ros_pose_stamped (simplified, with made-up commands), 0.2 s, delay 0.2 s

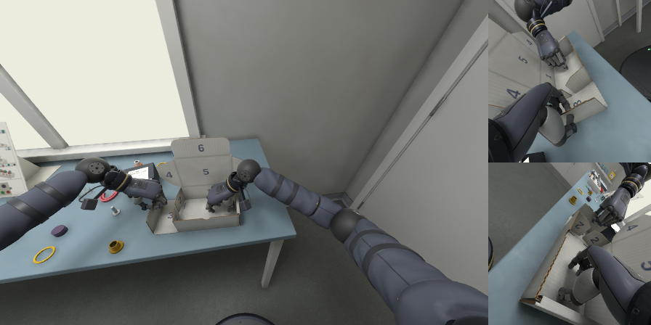R 490 44 17, 8 0 -100, 2 100 0, 28, tips 14 16 124, 14 75 125, 6 44 73, -10 40 65, -21 39 58. L 499 267 49, 0 0 -100, -11 99 0, 0, tips 17 -35 106, 20 -49 105, 6 -46 67, -10 -41 57, -21 -40 52. Base. Camera 131 -9 551, 76 -8 -65, -10 -99 0
right_pose: {position: {x: 0.4902, y: 0.0441, z: 0.0171}, orientation: {x: 0.012, y: 0.999, z: -0.001, w: 0.040}}
right_gripper: {position: 0.0283}
right_thumb: {thumb_x: 0.0143, thumb_y: 0.0159, thumb_z: 0.1238}
right_index: {index_x: 0.0145, index_y: 0.0748, index_z: 0.1246}
right_middle: {middle_x: 0.0061, middle_y: 0.0436, middle_z: 0.0730}
right_ring: {ring_x: -0.0098, ring_y: 0.0405, ring_z: 0.0649}
right_little: {little_x: -0.0210, little_y: 0.0390, little_z: 0.0584}
left_pose: {position: {x: 0.4990, y: 0.2667, z: 0.0486}, orientation: {x: -0.055, y: 0.998, z: 0.002, w: 0.000}}
left_gripper: {position: 0.0000}
left_thumb: {thumb_x: 0.0173, thumb_y: -0.0347, thumb_z: 0.1064}
left_index: {index_x: 0.0199, index_y: -0.0491, index_z: 0.1049}
left_middle: {middle_x: 0.0064, middle_y: -0.0463, middle_z: 0.0667}
left_ring: {ring_x: -0.0099, ring_y: -0.0410, ring_z: 0.0573}
left_little: {little_x: -0.0213, little_y: -0.0400, little_z: 0.0522}
base: {forward: 0.0000, left: 0.0000, turn_left: 0.000}

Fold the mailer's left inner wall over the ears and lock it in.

right_pose: {position: {x: 0.4905, y: 0.0409, z: 0.0032}, orientation: {x: 0.012, y: 0.999, z: -0.013, w: 0.034}}
right_gripper: {position: 0.0297}
right_thumb: {thumb_x: 0.0147, thumb_y: 0.0155, thumb_z: 0.1240}
right_index: {index_x: 0.0146, index_y: 0.0773, index_z: 0.1255}
right_middle: {middle_x: 0.0061, middle_y: 0.0437, middle_z: 0.0725}
right_ring: {ring_x: -0.0098, ring_y: 0.0406, ring_z: 0.0644}
right_little: {little_x: -0.0207, little_y: 0.0391, little_z: 0.0584}
left_pose: {position: {x: 0.4992, y: 0.2695, z: 0.0477}, orientation: {x: -0.057, y: 0.998, z: 0.000, w: -0.001}}
left_thumb: {thumb_x: 0.0194, thumb_y: -0.0501, thumb_z: 0.0970}
left_index: {index_x: 0.0220, index_y: -0.0398, index_z: 0.0991}
left_middle: {middle_x: 0.0064, middle_y: -0.0462, middle_z: 0.0644}
left_ring: {ring_x: -0.0105, ring_y: -0.0416, ring_z: 0.0568}
left_little: {little_x: -0.0213, little_y: -0.0409, little_z: 0.0510}
